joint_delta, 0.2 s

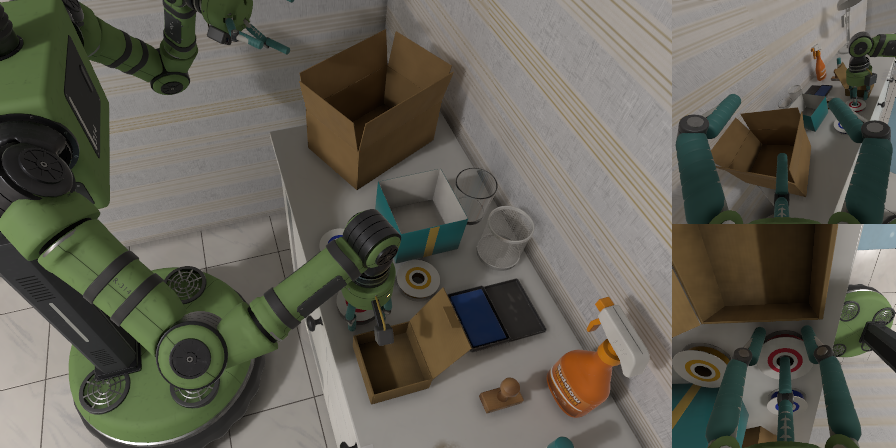R joints 42 46 -28 88 -124 108 79, 498 -356 24, 0 0 -100, -87 -50 0, 48. L joints 28 23 -7 143 -127 72 14, 464 60 319, 68 -73 -11, -72 -69 12, 102. Torso joints 673. Camera 346 -724 818, 16 58 -80, 96 -27 0

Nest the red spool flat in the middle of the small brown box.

R495503488495503481502500 L497500500500500497498500 T501
